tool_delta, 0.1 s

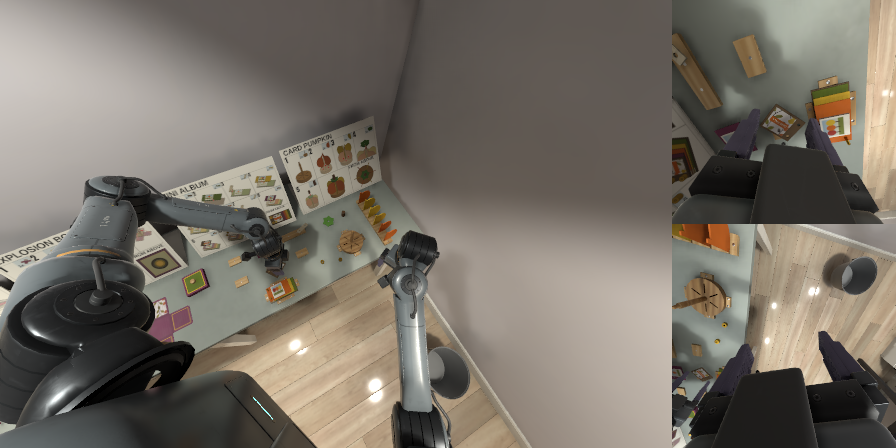R 183 697 180, 0 100 0, 79 0 -62, 94. L -212 860 256, 0 100 0, 1 0 -100, 66. Base. Camera 924, 0 90 44, 100 0 0

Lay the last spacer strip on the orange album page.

R500500500 L519454502500500522500 B500500500
